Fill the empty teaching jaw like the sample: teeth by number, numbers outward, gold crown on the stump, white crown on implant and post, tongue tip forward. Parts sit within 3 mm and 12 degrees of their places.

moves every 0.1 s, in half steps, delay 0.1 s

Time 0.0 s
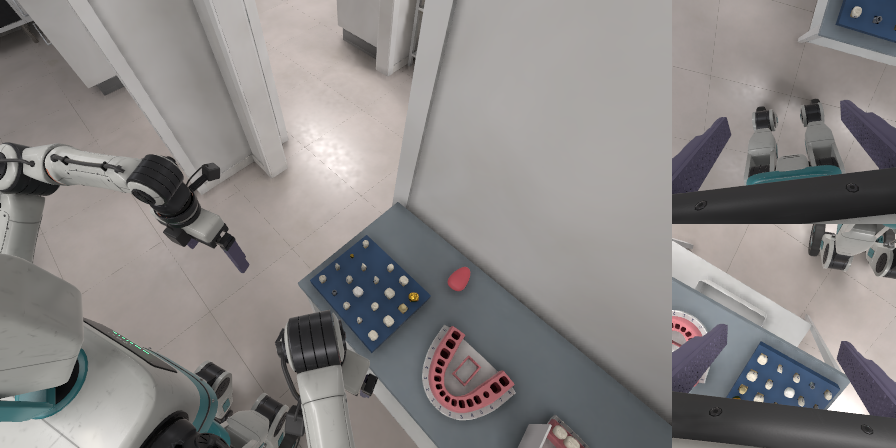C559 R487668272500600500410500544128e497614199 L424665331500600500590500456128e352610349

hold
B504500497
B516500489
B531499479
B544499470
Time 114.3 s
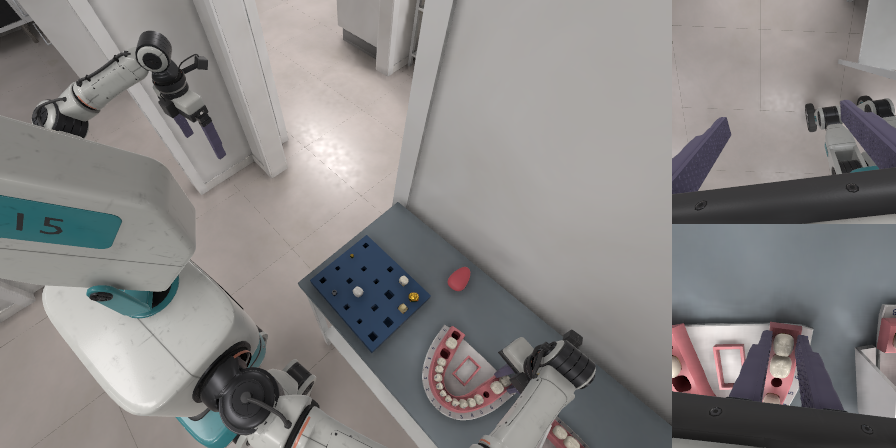C559 R587724273500600500553500415027e528652227 L399665416500600500579500439128e331627400

R500488500500498500500
R500466500500496500500
R487454517500482500500
R462460545500462500500
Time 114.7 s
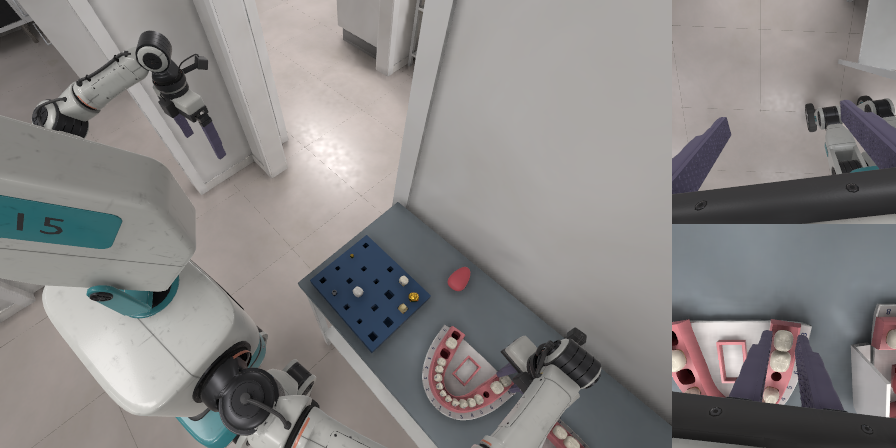C559 R587719273500600500555500417027e528652227 L399665416500600500579500439128e331627400

R444474567500448500500
R436488577500444500500
R433498583501446502500
R431502584499446503500
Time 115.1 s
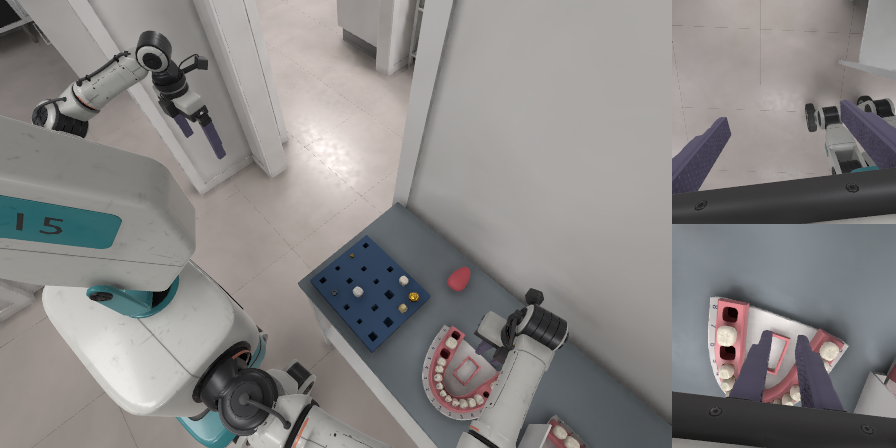C559 R574714288501600501583500444027e528651228 L399665416500600500579500439128e331627400

R430500582499444503500
R430500582501444502500e514494540 Le500500500
R430500582501446502500
R431500584500446500500
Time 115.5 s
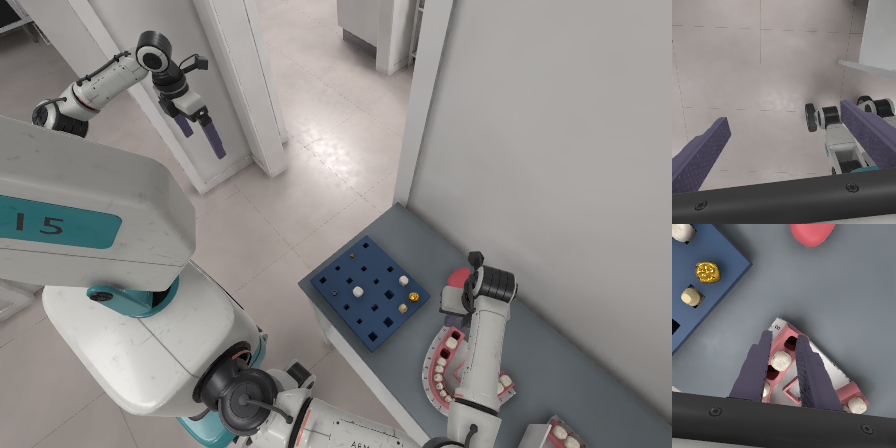C559 R559714307500600500599500483027e531651236 L399665416500600500579500439128e331627400

R431500584500446500500
R432500581501446502500
R434502578501446502500
R438504573503446501500
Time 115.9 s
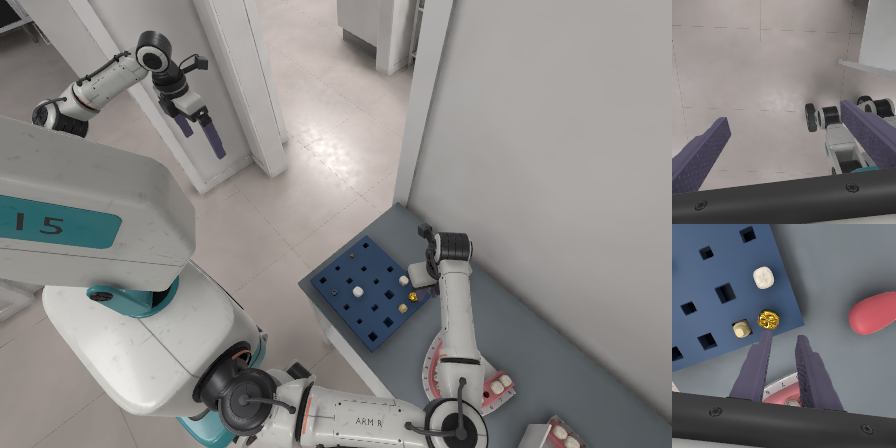C559 R544714325500600499597500525027e534651249 L399665416500600500579500439128e331627400

R450508561503446501500
R465512543501446502500e501498538
R480510525501458502500
R490504510502480499500
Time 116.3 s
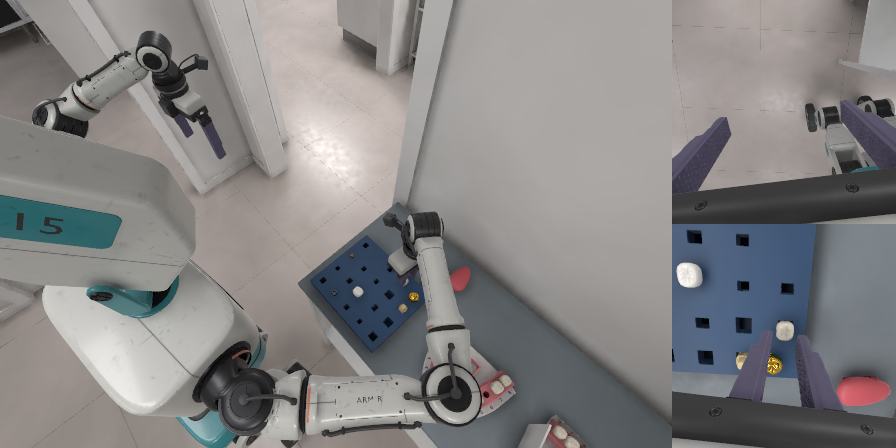C559 R534716337500600500579501562027e535652261 L399665416500600500579500439128e331627400

hold
hold
R502500499
hold
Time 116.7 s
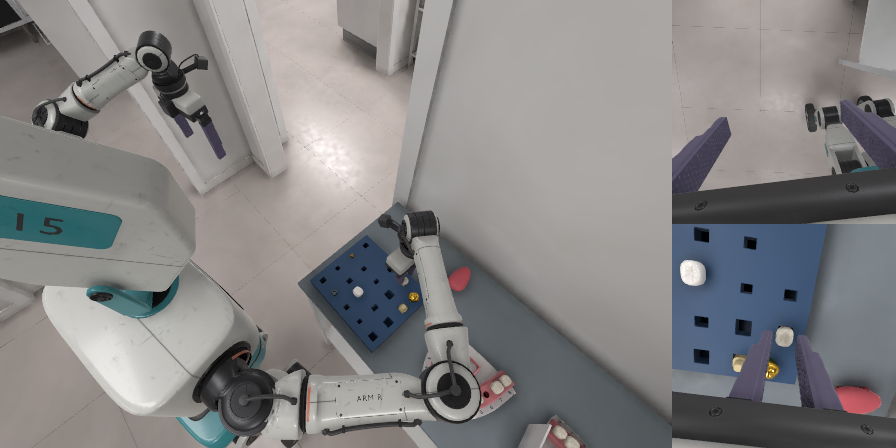C559 R533716338500600500576500565027e535651262 L399665416500600500579500439128e331627400

R502502499
R503516498
R505530497499502503500
R503534498
R502530499500500500500
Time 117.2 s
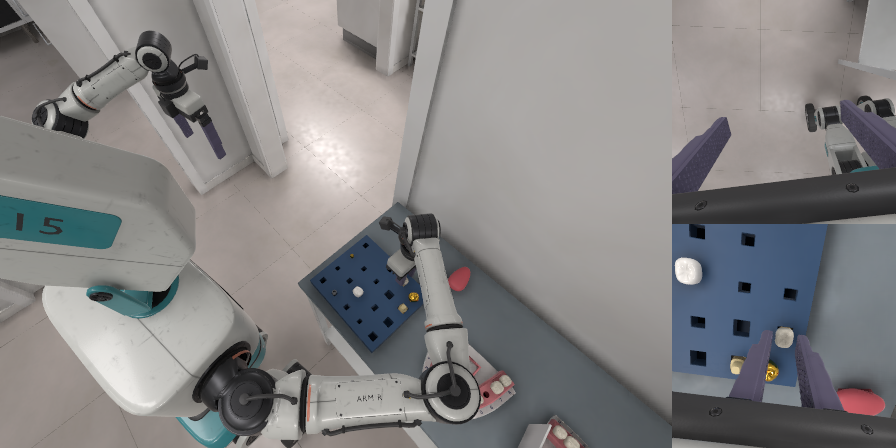C559 R534719337499600500576500565027e535653262 L399665416500600500579500439128e331627400

R500520500
R500514500
R500508500
hold
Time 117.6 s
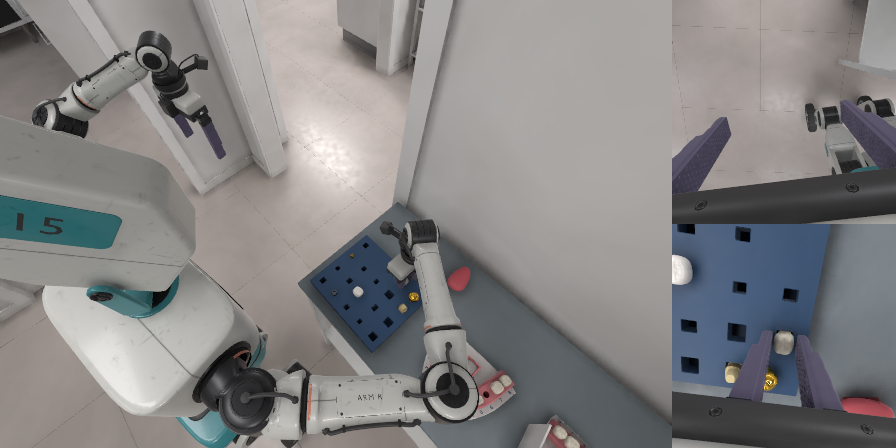C559 R534725337499600500576501565027e535655262 L399665416500600500579500439128e331627400

hold
R500500500500500500490
hold
hold
hold
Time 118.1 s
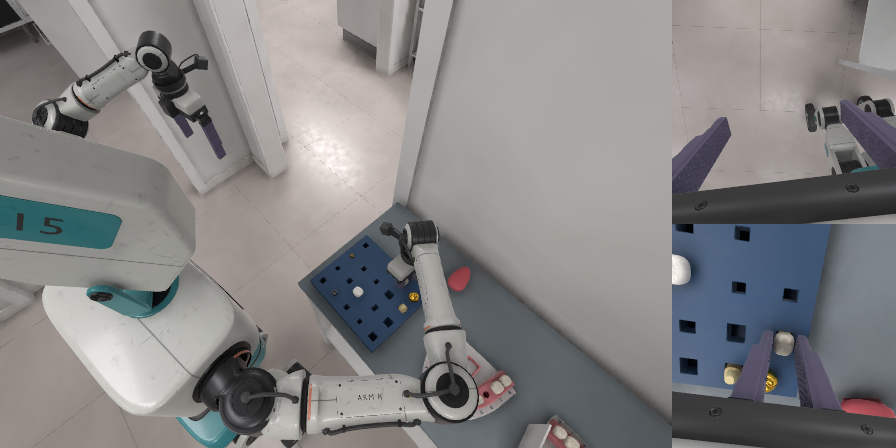C559 R534725337499600500576500565021e535655262 L399665416500600500579500439128e331627400

hold
R500500500500500500495
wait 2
R500476500
R500452500500502500500
R501442497500512500500
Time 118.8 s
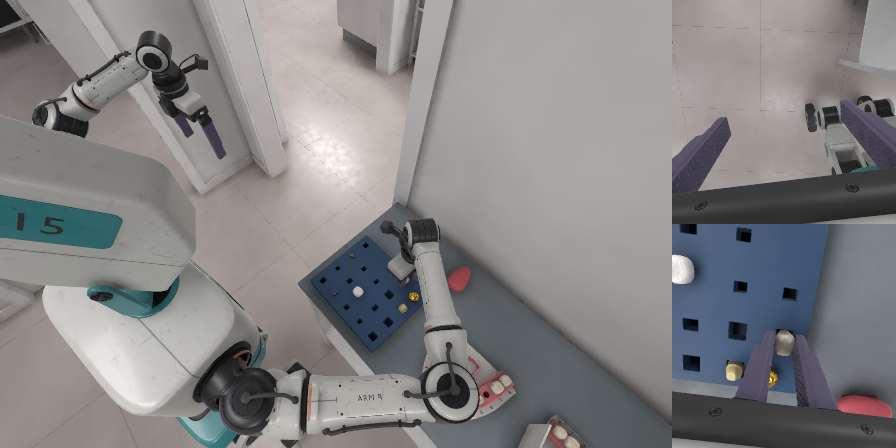C559 R534721337499600500576500565021e535654262 L399665416500600500579500439128e331627400

R507444492500524500500
R515452482498532501500
R524462470498536501500
R531476461500538500500
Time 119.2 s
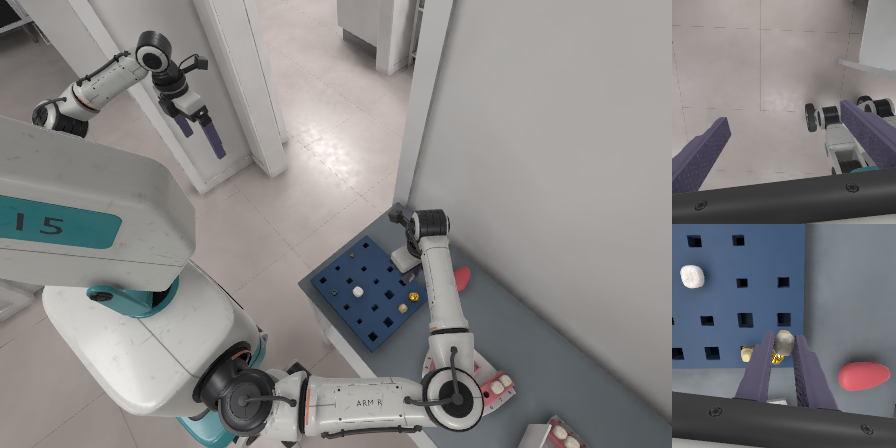C559 R537710334499600500587501549021e535650260 L399665416500600500579500439128e331627400

R533488458500536500500
R534496455499536498500
R536500454497536499500
R536500454498536501500
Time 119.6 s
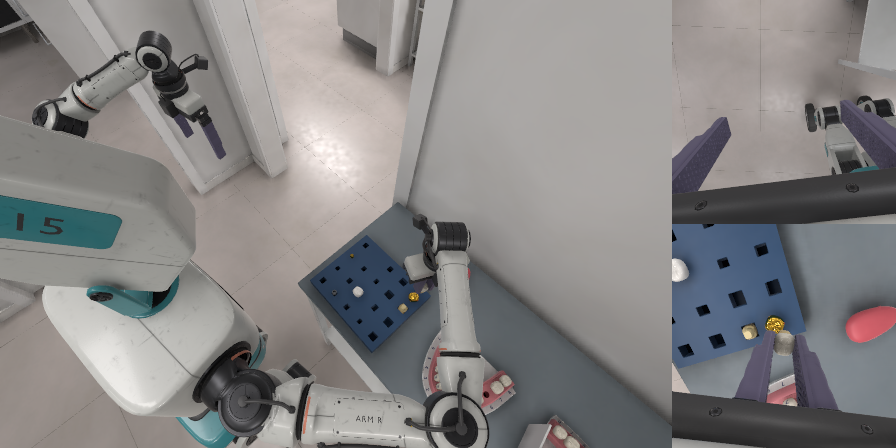C559 R544707325500600500598500522021e534649252 L399665416500600500579500439128e331627400

R536500454500536500500
R536500454499536498500
R536500454499538498500
R537500456499538498500
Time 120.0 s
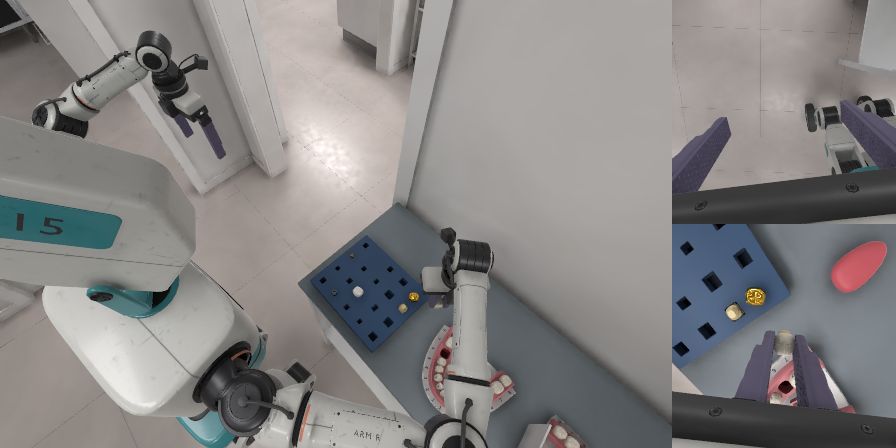C559 R552707314500600500600500494021e533650243 L399665416500600500579500439128e331627400

R535502457500536500500
R532504459500536500500
R528504465499536498500
R524506470499536498500
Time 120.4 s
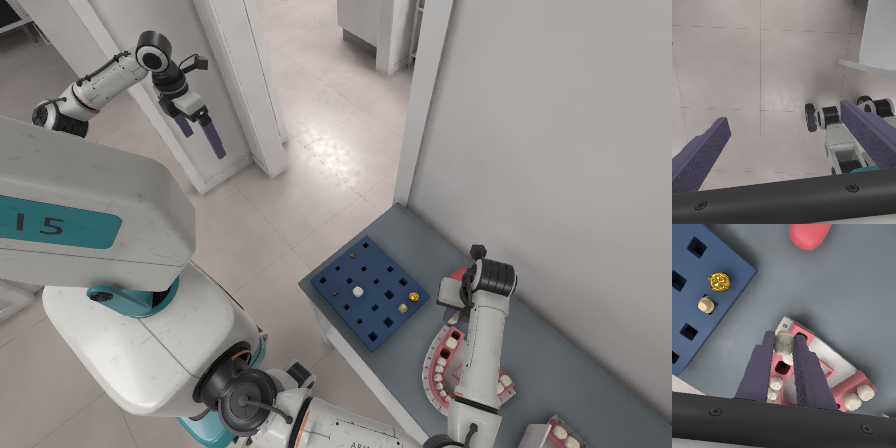C559 R559708305500600500594500466021e531650236 L399665416500600500579500439128e331627400

R520508475498536501500
R513512483500536500500e495498491
R507512489500534500500e498494492 Le502506503
R504506495500520500500
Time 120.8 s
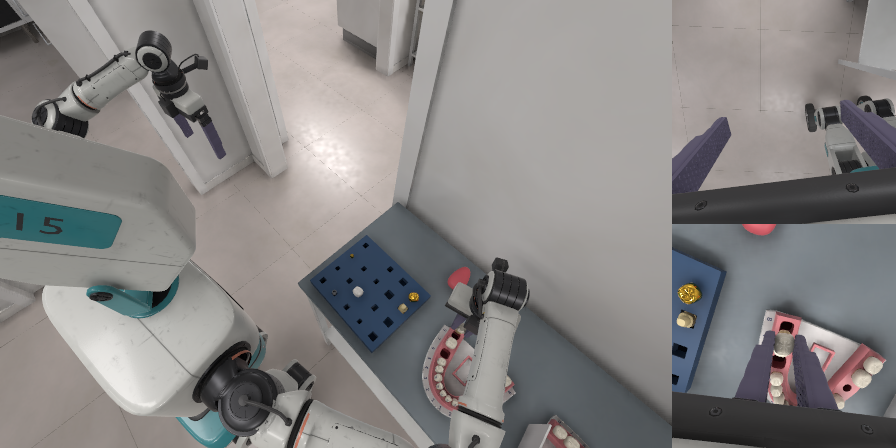C559 R563710300500600500581500441021e531650233 L399665416500600500579500439128e331627400

hold
hold
R500500500500500500500
R500504500
R500516500
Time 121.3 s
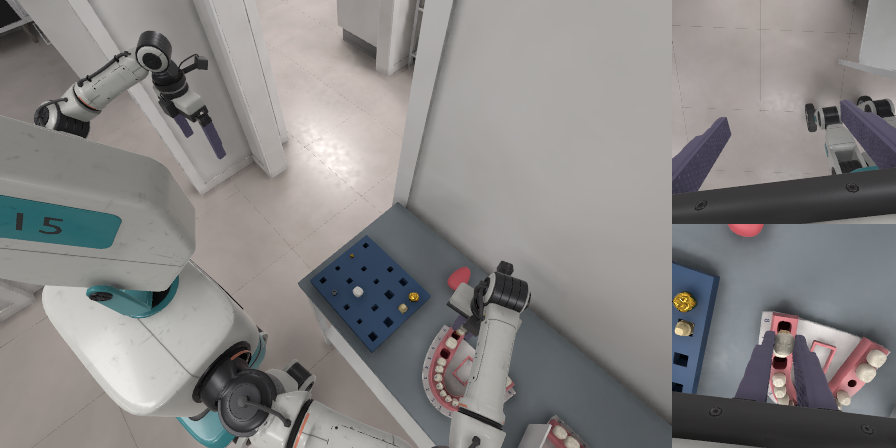C559 R563711300500600500577500437021e530650233 L399665416500600500579500439128e332628401

R499530498
R499538498
R500538500
R500534500
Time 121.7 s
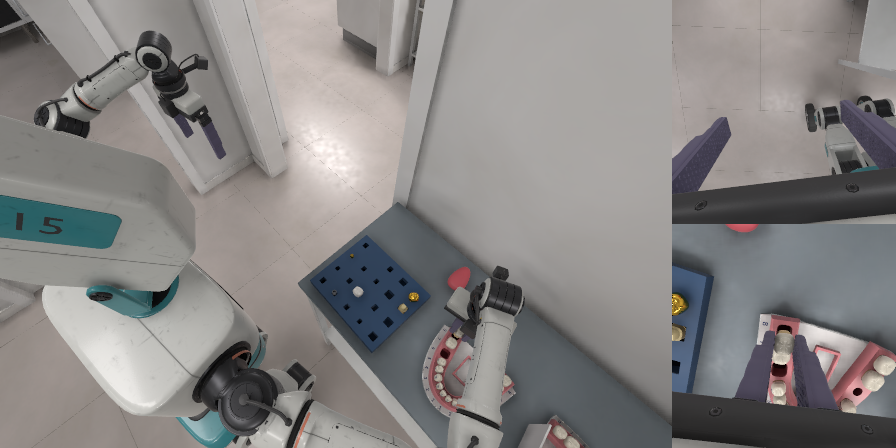C559 R563718300499600500577500437021e530651232 L399665416500600500579500439128e332628401

R500528500
R500522500
R500516500
hold
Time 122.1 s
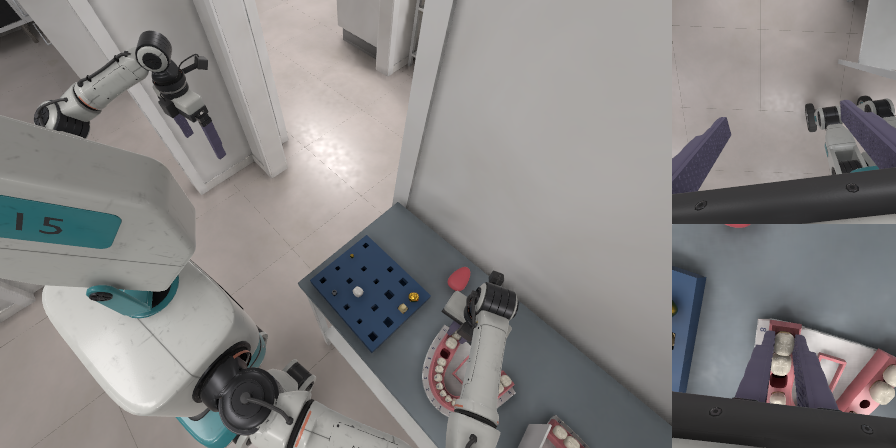C559 R563723300499600500577500437021e530652232 L399665416500600500579500439128e332628401

hold
hold
R500500500500500500510
R500500500500500500506
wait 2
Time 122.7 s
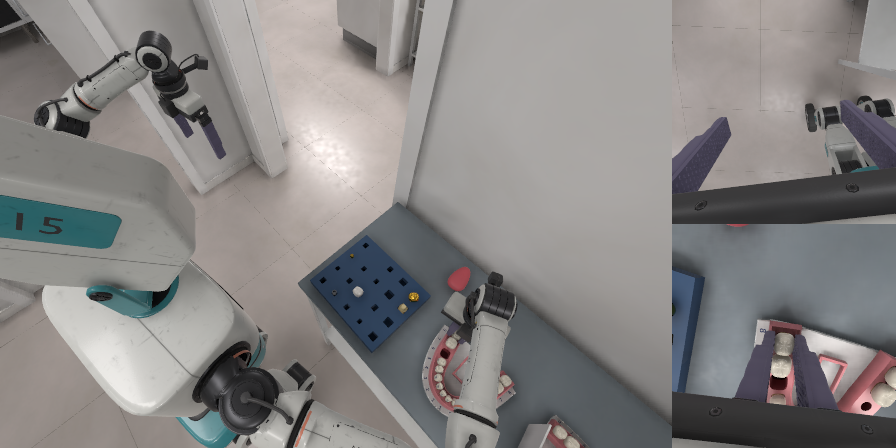C559 R563724300500600500577500437022e530653232 L399665416500600500579500439128e332628401

hold
hold
R500488500
R500466500
R497458502500490500500
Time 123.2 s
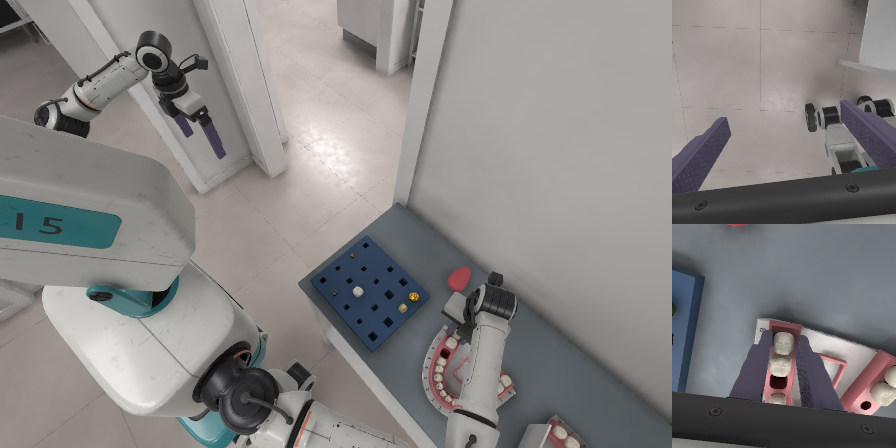C559 R563723300500600500577500437027e530653232 L399665416500600500579500439128e332628401

R488466507500476500500
R480476514500466500497
R471484517500464500500
R465490520500464500500
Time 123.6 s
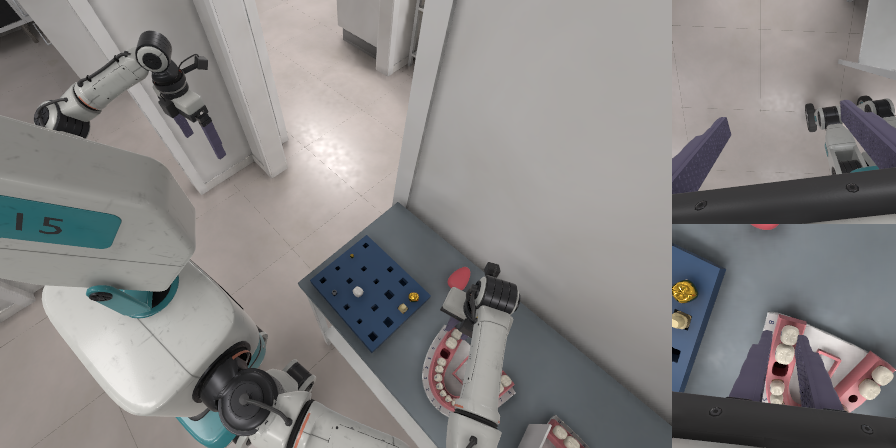C559 R561715301500600500586500450027e530651232 L399665416500600500579500439128e332628401

R462494522500464500500
R462498522500464500497
R462500522500464500500
R462500522500466500500
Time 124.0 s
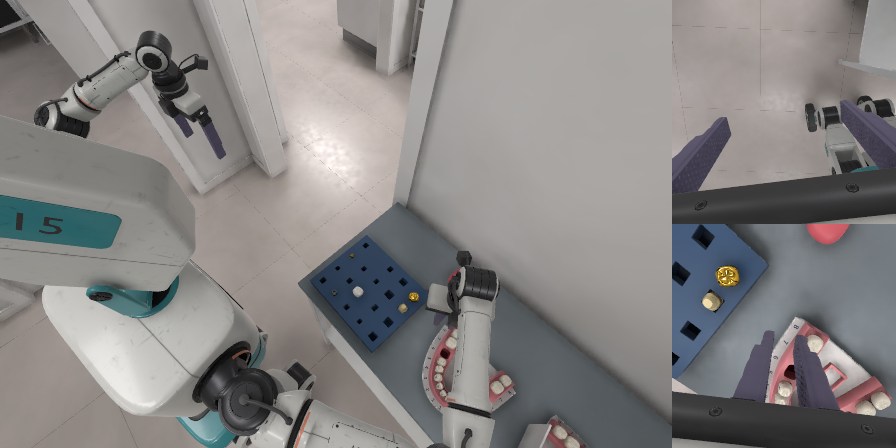C559 R553714306501600500597499476023e531651234 L399665416500600500579500439128e332628401

R462500522499466503500
R462502522499464503500
R464502521500464500500
R465500520500464500497e504494514 Le500500500
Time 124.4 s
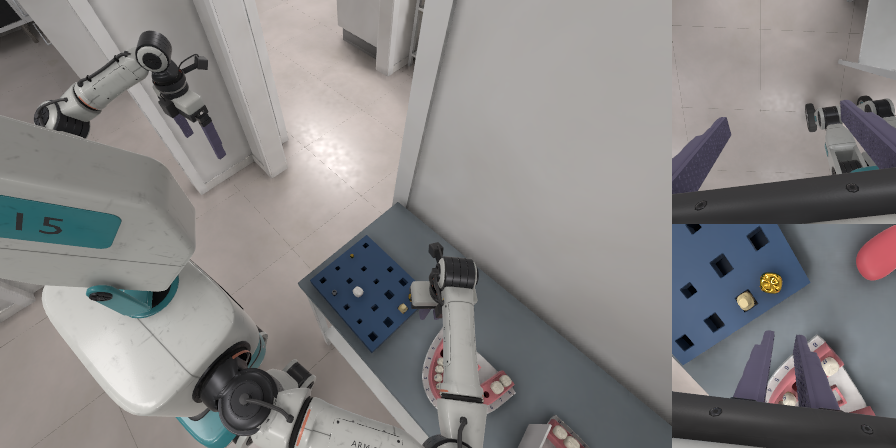C559 R544714311500600500600500503023e532651237 L399665416500600500579500439128e332628401

R467500519500464500500e504492514
R472502519500464500500
R473504518501464502500
R478504513501466502500
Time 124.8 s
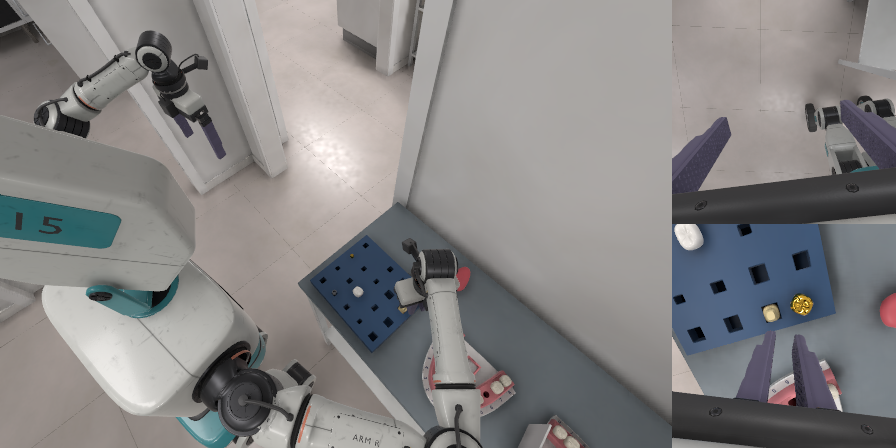C559 R537714315501600500595499530020e533651240 L399665416500600500579500439128e332628401

R481506511500466500500
R484508509500464500500
R490508506500464500500
R495506503500472500500
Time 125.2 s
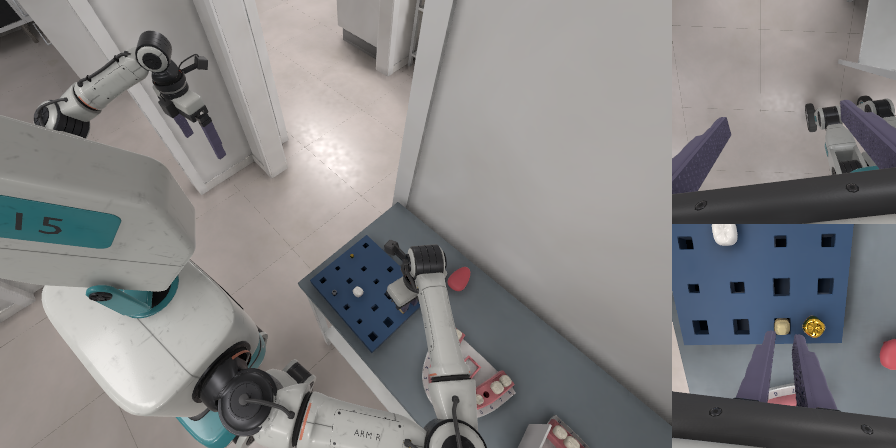C559 R533715318501600500583500555020e533651243 L399665416500600500579500439128e332628401

hold
hold
hold
R500516500501500502500
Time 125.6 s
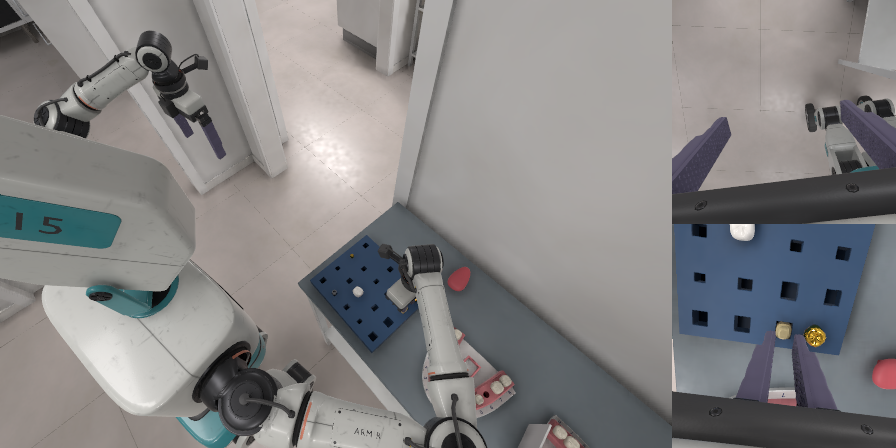C559 R532716318501600500576500565020e533652243 L399665416500600500579500439128e332628401

R500532500
R499534498
R500526500
R500520500
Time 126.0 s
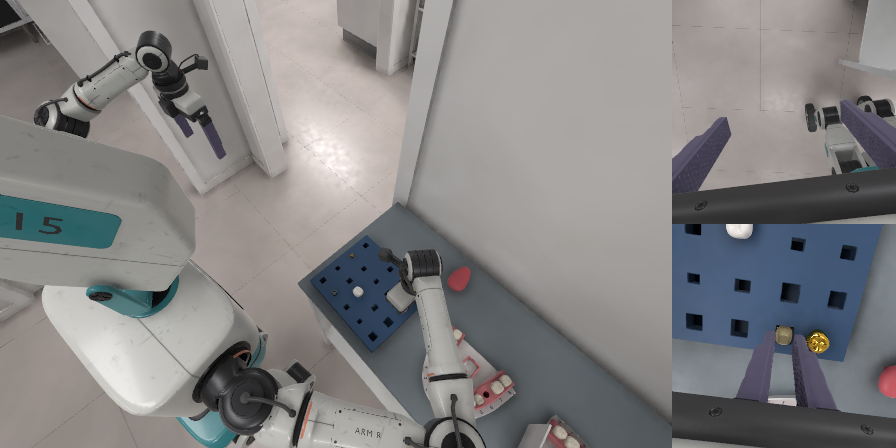C559 R532721318500600500576500565020e533653243 L399665416500600500579500439128e332628401

R500514500
R500508500
hold
hold
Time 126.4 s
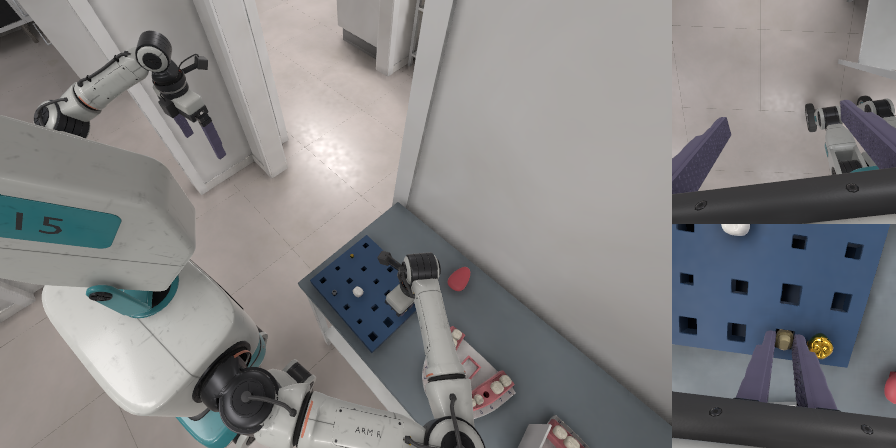C559 R532725318500600500576500565020e533654243 L399665416500600500579500439128e332628401

R500502500500500500489
hold
hold
hold
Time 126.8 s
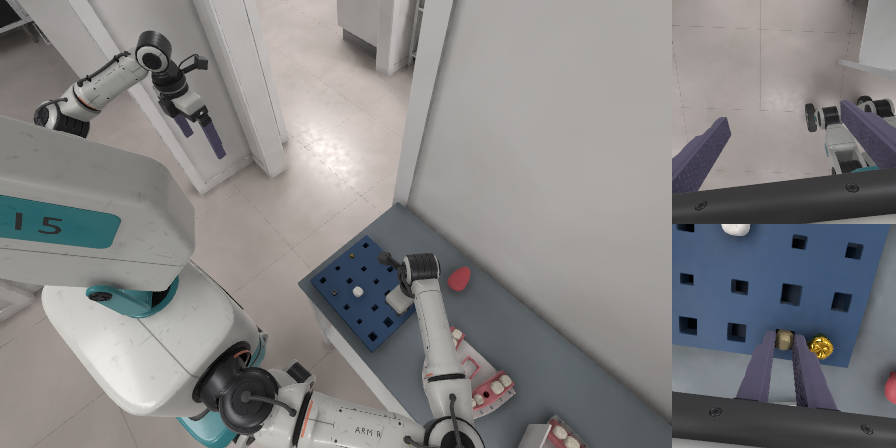C559 R532725318500600500576500565013e533654243 L399665416500600500579500439128e332628401

R500502500
R500502500500500500496
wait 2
R500480500
R500458500501502502500
R502450499500514500500
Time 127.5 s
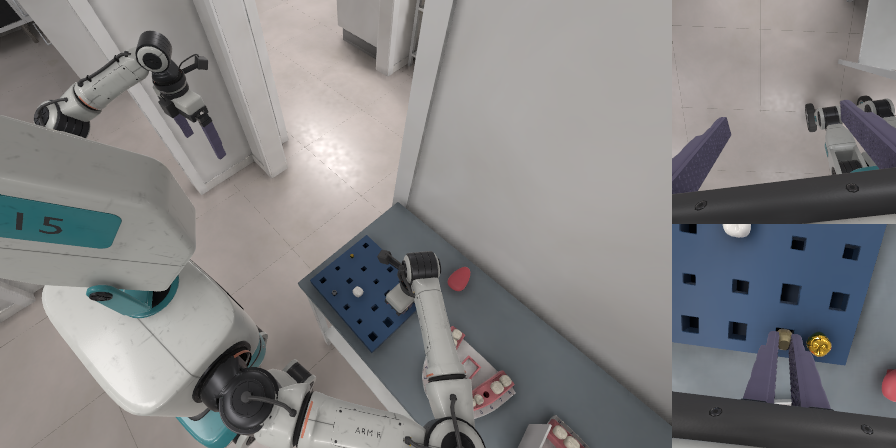C559 R532722318500600501576500565013e533654243 L399665416500600500579500439128e332628401

R504454495498526501500
R509458488498532501500
R517462478500534500500
R522472471500534500500
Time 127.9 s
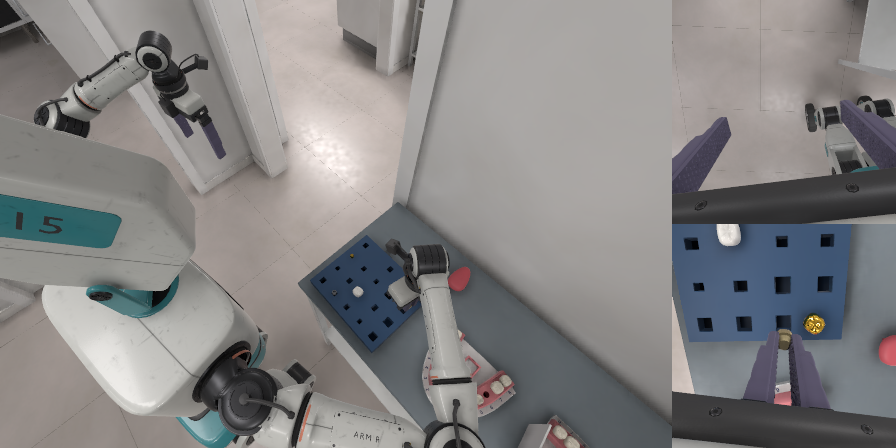C559 R534712316500600500587500549013e533651241 L399665416500600500579500439128e332628401

R527480466498536501500
R529490462498536501500
R530496460499534498500
R532500459499534498500
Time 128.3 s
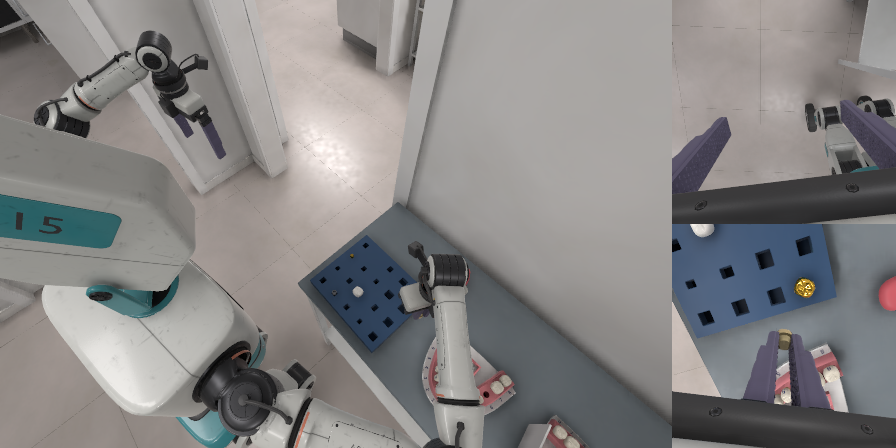C559 R540708308499600500597501523013e531650235 L399665416500600500579500439128e332628401

R532500459500534500500
R531500461498534501500
R531502461497534499500
R529502462499534498500
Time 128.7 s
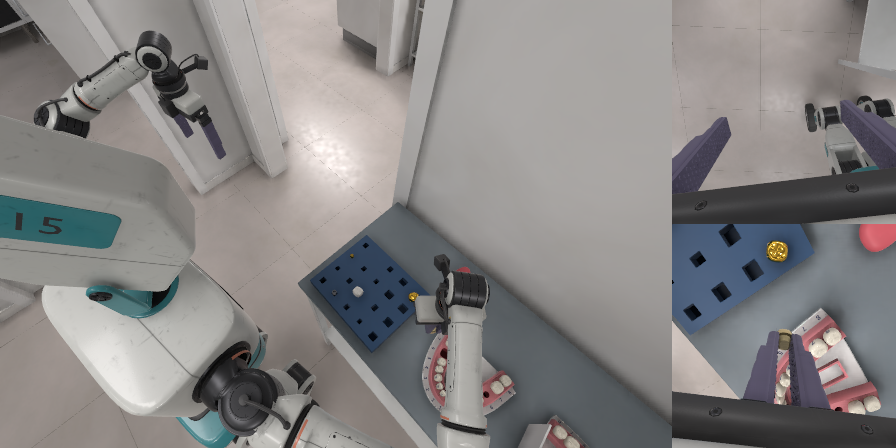C559 R546708299499600500600501497013e528650228 L399665416500600500579500439128e332628401

R527502463500534500500
R525506467500534500500
R521510472499534498500
R517512478499534498500
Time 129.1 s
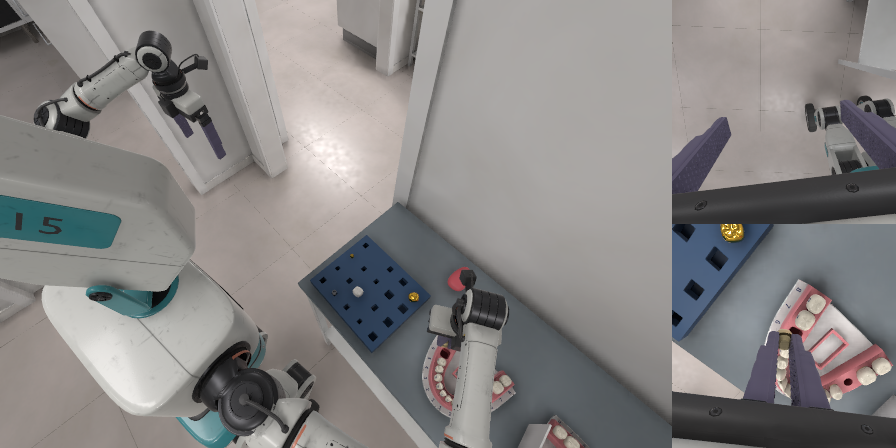C559 R552709292499600500596501471013e526651223 L399665416500600500579500439128e332628401

R513512483500536500500
R508514491500536500500
R504512495500532500500
R501508497500518500500
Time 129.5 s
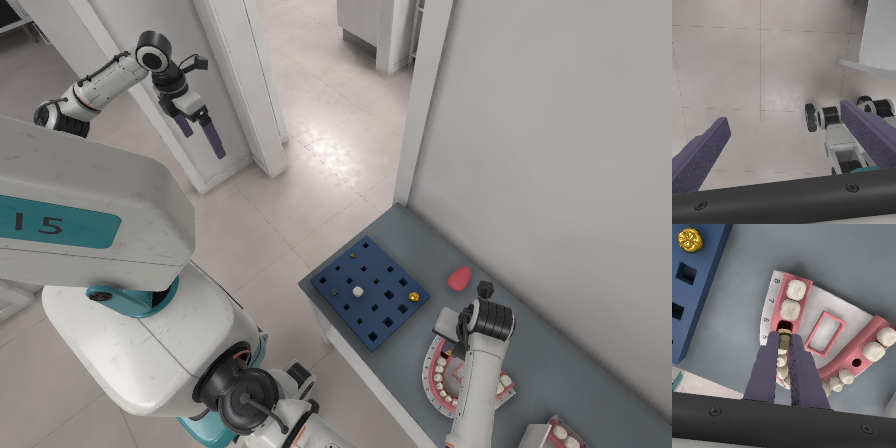C559 R555712289500600500584500446013e525651220 L399665416500600500579500439128e332628401

R499502498500506500500
R500500500
hold
R501502502
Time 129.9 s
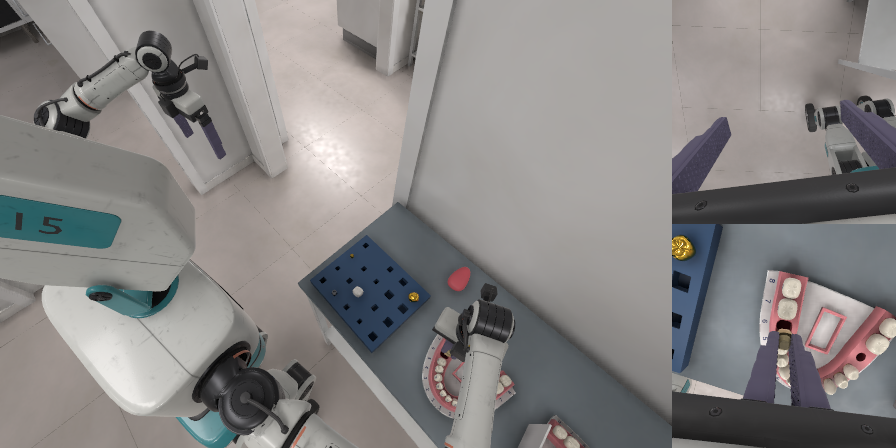C559 R555713288499600500581500442013e524651220 L399665416500600500579500439128e332628401

R501514502
R501528502500498500500
R500534500
R498532501
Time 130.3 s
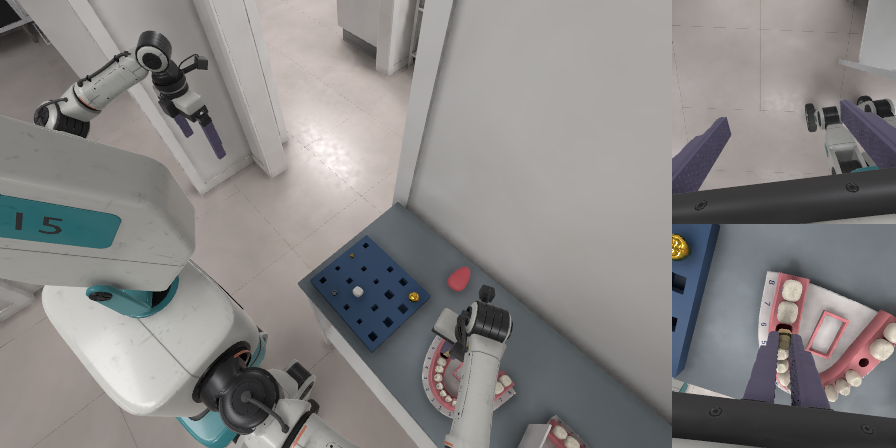C559 R555717289499600500582500442013e525651220 L399665416500600500579500439128e332628401

R498528501
R500526500
R500520500
R500514500
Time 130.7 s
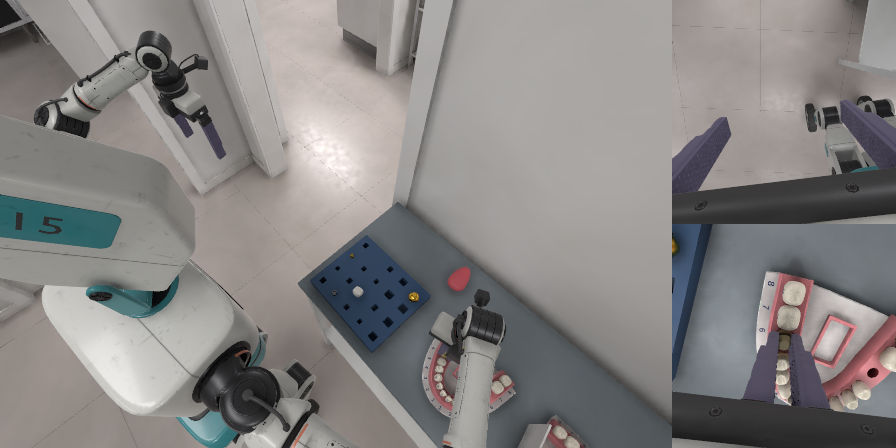C559 R555723289499600500582500442013e525652220 L399665416500600500579500439128e332628401

R500508500
hold
hold
R500500500500500500512
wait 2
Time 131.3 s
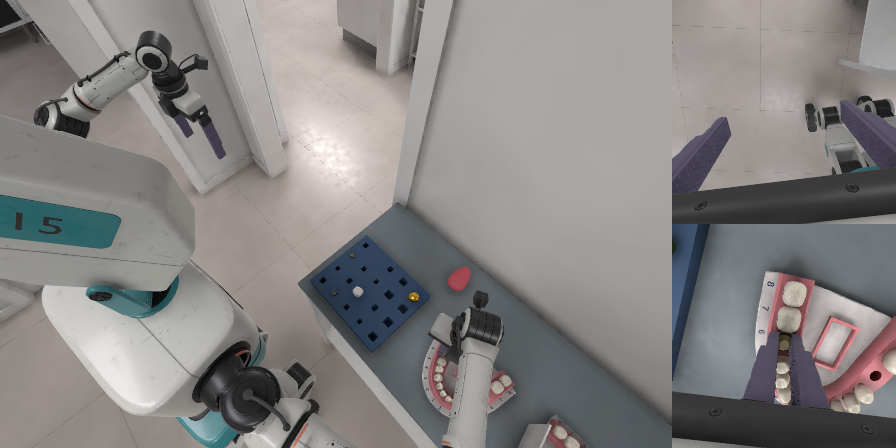C559 R555724289500600500582500442013e525652220 L399665416500600500579500439128e332628401

hold
hold
hold
R500490500
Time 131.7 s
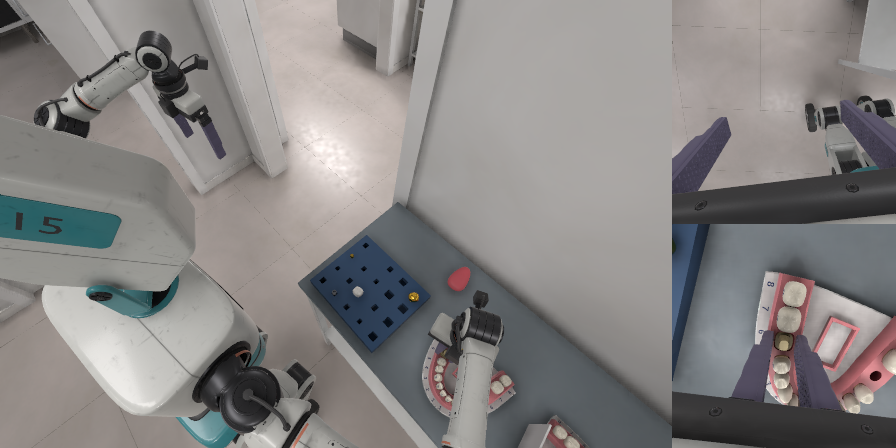C559 R555724289500600500582500442025e525652220 L399665416500600500579500439128e332628401

R500468500
R498456508500508500500
R492458523500522500500
R484470540500532500504
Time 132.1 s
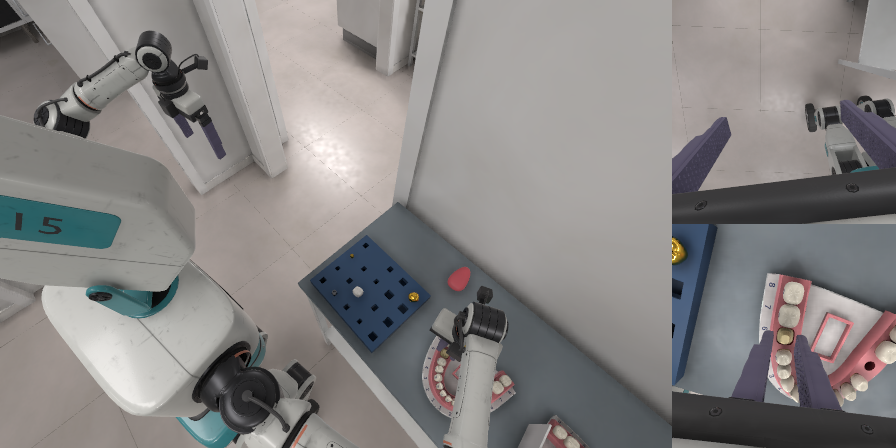C559 R554717290500600500579500438025e525652220 L399665416500600500579500439128e332628401

R477484552500534500500e519492537 Le500502500
R475494561500534500506
R474496563500534500500
R473500562500534500500
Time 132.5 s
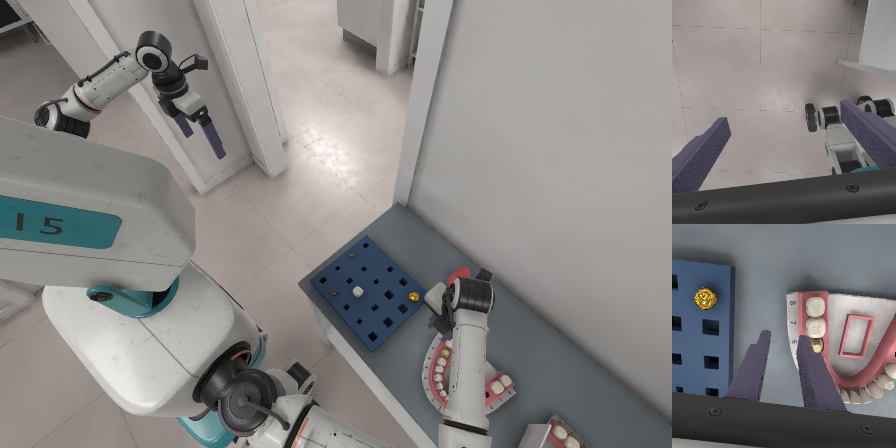C559 R549714302500600500560500420031e528651228 L399665416500600500579500439128e332628401

R475500561500534500500
R475502561500536500503
R476502558500536500500
R479504551500534500500
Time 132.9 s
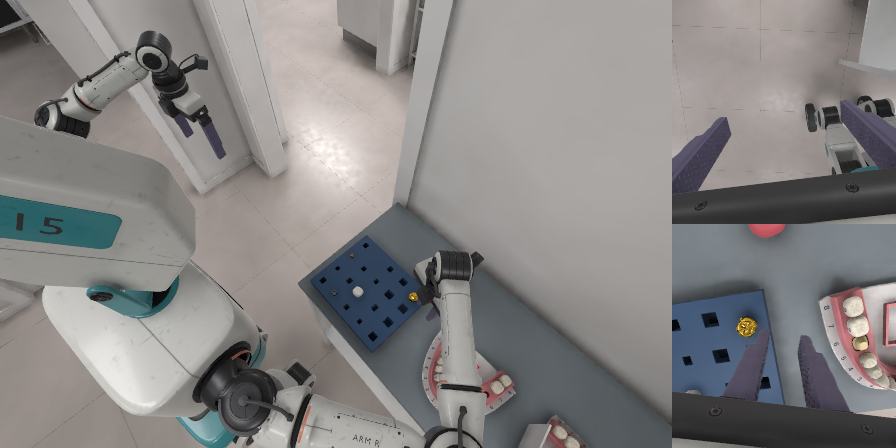C559 R544714315500600500537500407034e532651240 L399665416500600500579500439128e332628401

R483506542500534500500
R487508533500534500500
R491510524502534499500
R494510513503526501500
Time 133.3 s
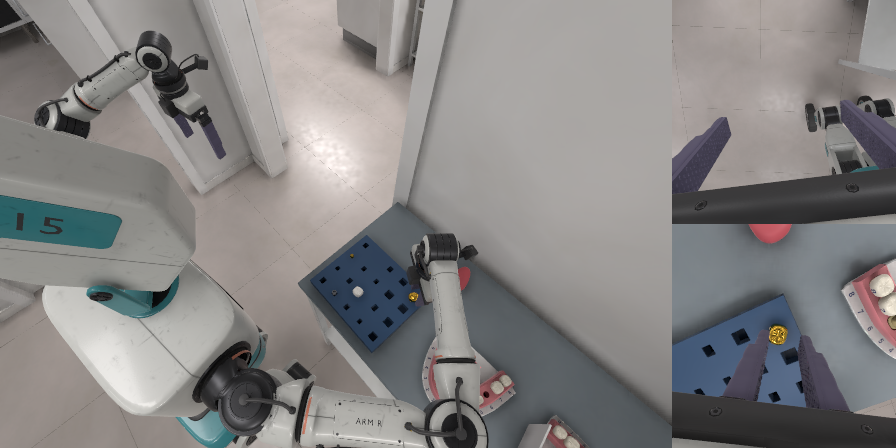C559 R540715324500600499511499401034e534651249 L399665416500600500579500439128e332628401

R498504504501512502500
R500500500
hold
hold
R497518499
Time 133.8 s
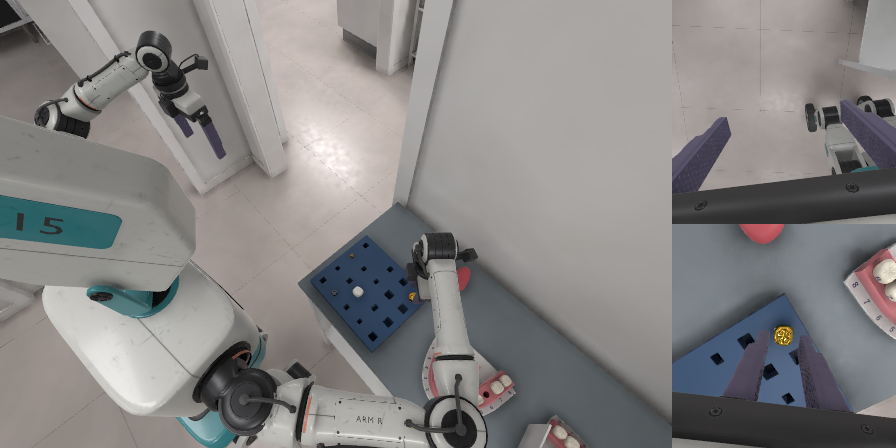C559 R540716325500600500502500400034e534652250 L399665416500600500579500439128e332628401

R496534500501502497500
R497536499
R500530500500502500500e500504500
R499524498
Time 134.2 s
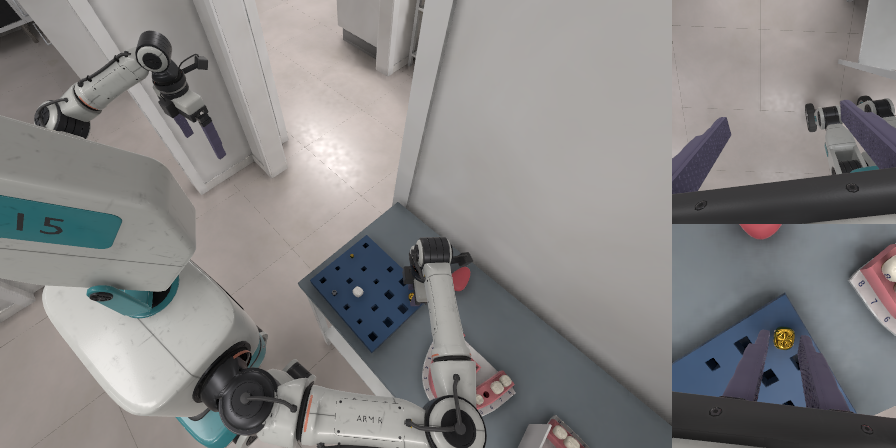C559 R539722325501600500501500400034e534653250 L399665416500600500579500439128e332628401

R500516500
R500508500
hold
R500500500500500500486
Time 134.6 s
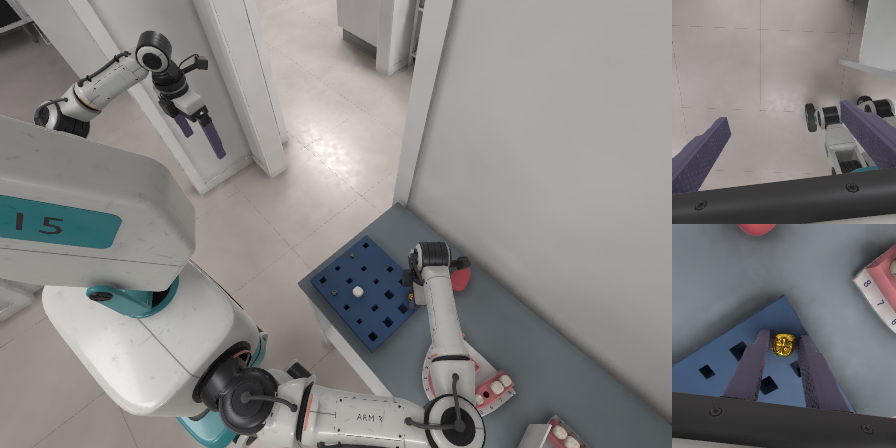C559 R539726325500600500501500400034e534654250 L399665416500600500579500439128e332628401

hold
hold
hold
hold
hold
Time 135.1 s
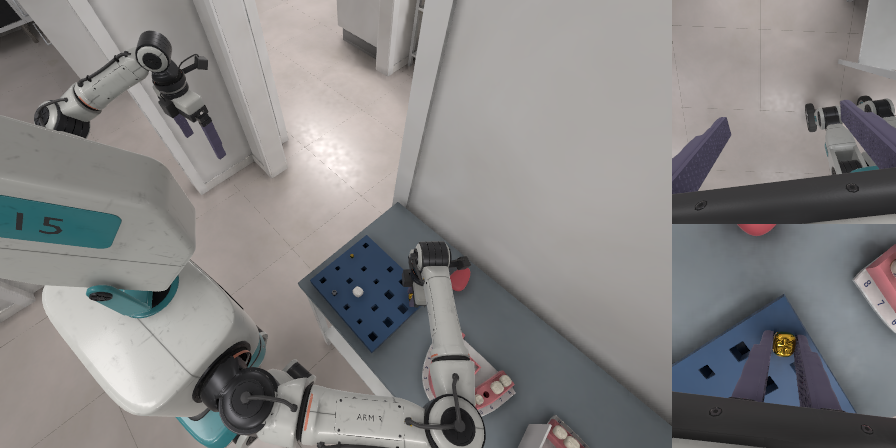C559 R539726325500600500501500400025e534654250 L399665416500600500579500439128e332628401

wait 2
R500482500500494500500
R501464497500488500500
R504454491500480500500
R509452479500472500500
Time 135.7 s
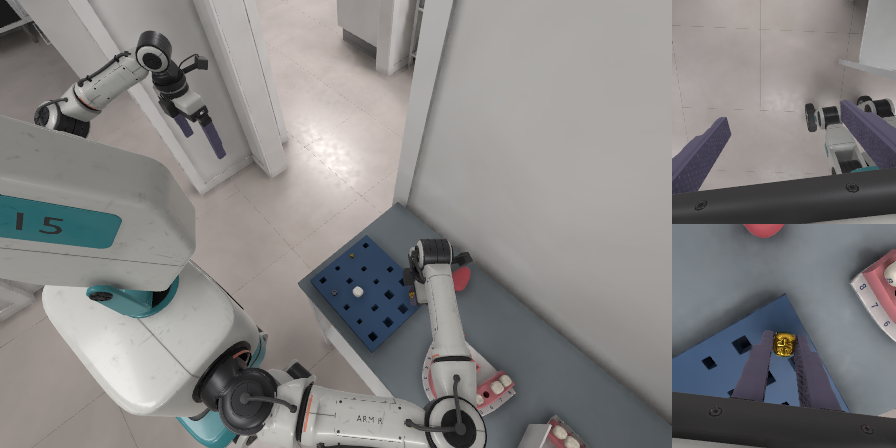C559 R539721324500600500507500400025e534653250 L399665416500600500579500439128e332628401

R516460460500466500500
R522474446500466500500
R527486438500468500500
R529496435498466501500
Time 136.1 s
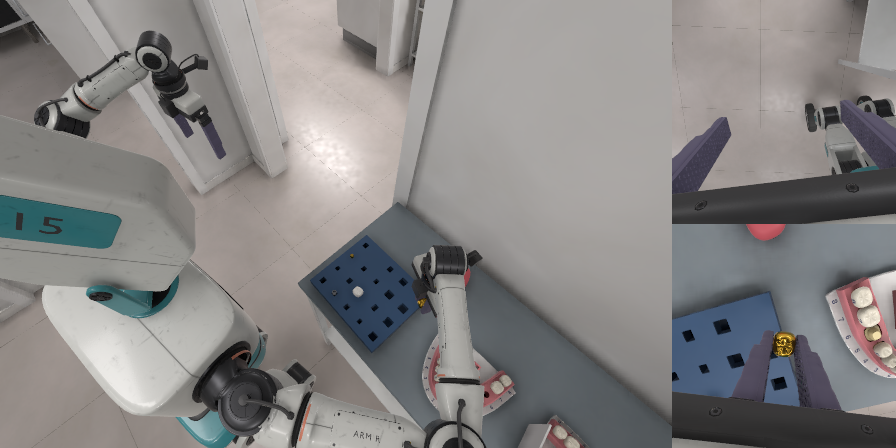C559 R543713315501600501532501405025e533651242 L399665416500600500579500439128e332628401

R529500435498466501500
R529502435500468500500
R528502437500468500500
R526502441500466500500
